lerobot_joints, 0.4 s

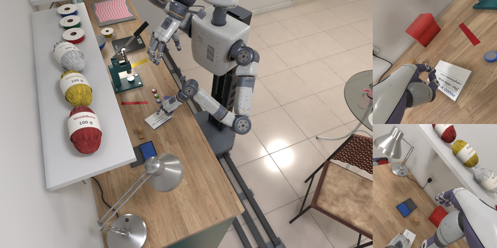R joints 139 -6 -87 55 -82 98 -117, 498 119 513, 2 0 -100, 100 0 2, 96, tips 15 -12 123, 21 106 124, 4 106 125, -13 107 122, -28 104 102. L joints 39 30 -45 127 36 -90 32, 470 61 65, 4 -2 -100, -86 52 -4, 0, tips 32 -78 94, 29 -110 121, 6 -40 64, -10 -38 59, -22 -37 54. Torso joints 725. Base. Camera 988 728 1135, -41 -42 -81, -72 70 0
{"right_j1.pos": 138.9, "right_j2.pos": -6.3, "right_j3.pos": -86.6, "right_j4.pos": 55.4, "right_j5.pos": -82.2, "right_j6.pos": 97.9, "right_j7.pos": -117.3, "right_grip.pos": 100, "right_thumb_x.pos": 15.0, "right_thumb_y.pos": -12.0, "right_thumb_z.pos": 123.1, "right_index_x.pos": 21.1, "right_index_y.pos": 105.6, "right_index_z.pos": 124.2, "right_middle_x.pos": 4.0, "right_middle_y.pos": 106.3, "right_middle_z.pos": 125.3, "right_ring_x.pos": -12.5, "right_ring_y.pos": 106.7, "right_ring_z.pos": 121.6, "right_little_x.pos": -28.1, "right_little_y.pos": 104.4, "right_little_z.pos": 102.2, "left_j1.pos": 39.2, "left_j2.pos": 30.4, "left_j3.pos": -45.0, "left_j4.pos": 127.1, "left_j5.pos": 35.6, "left_j6.pos": -89.9, "left_j7.pos": 31.9, "left_grip.pos": 0, "left_thumb_x.pos": 32.4, "left_thumb_y.pos": -78.1, "left_thumb_z.pos": 94.3, "left_index_x.pos": 28.9, "left_index_y.pos": -110.1, "left_index_z.pos": 121.4, "left_middle_x.pos": 5.8, "left_middle_y.pos": -40.1, "left_middle_z.pos": 63.8, "left_ring_x.pos": -9.9, "left_ring_y.pos": -37.5, "left_ring_z.pos": 58.7, "left_little_x.pos": -21.8, "left_little_y.pos": -37.3, "left_little_z.pos": 54.4, "t1.pos": 725.2, "forward.pos": 0.0, "left.pos": 0.0, "turn_left.pos": 0.0}

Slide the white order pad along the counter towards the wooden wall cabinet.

{"right_j1.pos": 138.9, "right_j2.pos": -6.2, "right_j3.pos": -86.6, "right_j4.pos": 55.6, "right_j5.pos": -82.2, "right_j6.pos": 97.8, "right_j7.pos": -117.2, "right_grip.pos": 100, "right_thumb_x.pos": 14.9, "right_thumb_y.pos": -12.0, "right_thumb_z.pos": 123.1, "right_index_x.pos": 21.1, "right_index_y.pos": 105.6, "right_index_z.pos": 124.2, "right_middle_x.pos": 3.9, "right_middle_y.pos": 106.3, "right_middle_z.pos": 125.3, "right_ring_x.pos": -12.6, "right_ring_y.pos": 106.7, "right_ring_z.pos": 121.6, "right_little_x.pos": -28.1, "right_little_y.pos": 104.3, "right_little_z.pos": 102.2, "left_j1.pos": 38.9, "left_j2.pos": 28.9, "left_j3.pos": -46.4, "left_j4.pos": 126.4, "left_j5.pos": 33.7, "left_j6.pos": -89.6, "left_j7.pos": 32.5, "left_grip.pos": 0, "left_thumb_x.pos": 33.1, "left_thumb_y.pos": -77.9, "left_thumb_z.pos": 94.4, "left_index_x.pos": 28.9, "left_index_y.pos": -110.0, "left_index_z.pos": 121.5, "left_middle_x.pos": 5.8, "left_middle_y.pos": -40.1, "left_middle_z.pos": 63.7, "left_ring_x.pos": -10.4, "left_ring_y.pos": -38.0, "left_ring_z.pos": 58.4, "left_little_x.pos": -21.9, "left_little_y.pos": -37.3, "left_little_z.pos": 55.0, "t1.pos": 725.2, "forward.pos": 0.0, "left.pos": -0.1, "turn_left.pos": 0.0}
